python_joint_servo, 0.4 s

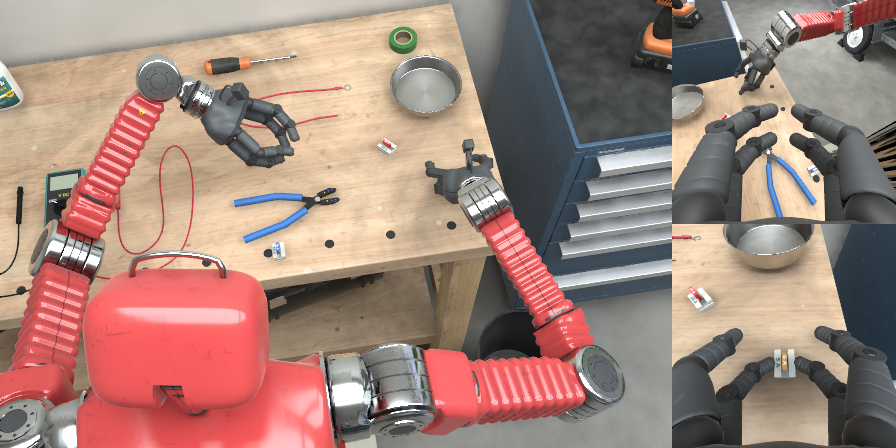R joints -1 58 1 113 -138 55 -67, 538 -460 907, 73 0 -68, -1 -100 0, 76, tips 18 -52 148, 18 41 149, -18 18 146, -18 -17 146. L joints 70 3 -42 72 -82 90 -141, 507 -137 1125, -33 -77 -55, -92 39 1, 13, tips 18 15 147, 18 -14 146, -18 -15 147, -18 14 147. Torso joints 455. Camera -255 -177 2243, 47 -2 -88, -14 -99 -5
right.servo_j([-0.023, 1.004, 0.021, 1.976, -2.415, 0.968, -1.162])
right.gripper.move(0.076)
right.move_thumb(0.018, -0.052, 0.148)
right.move_index(0.018, 0.041, 0.149)
right.move_middle(-0.018, 0.018, 0.146)
right.move_ring(-0.018, -0.017, 0.146)
left.servo_j([1.218, 0.050, -0.738, 1.257, -1.439, 1.571, -2.468])
left.gripper.move(0.013)
left.move_thumb(0.018, 0.015, 0.147)
left.move_index(0.018, -0.014, 0.146)
left.move_middle(-0.018, -0.015, 0.147)
left.move_ring(-0.018, 0.014, 0.147)
torso.move(0.455)

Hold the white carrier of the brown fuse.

right.gripper.move(0.115)
right.move_thumb(0.018, -0.067, 0.148)
right.move_index(0.018, 0.066, 0.147)
right.move_middle(-0.018, 0.000, 0.139)
right.move_ring(-0.018, 0.000, 0.139)
left.move_thumb(0.018, 0.014, 0.146)
left.move_index(0.018, -0.015, 0.146)
left.move_middle(-0.018, -0.015, 0.146)
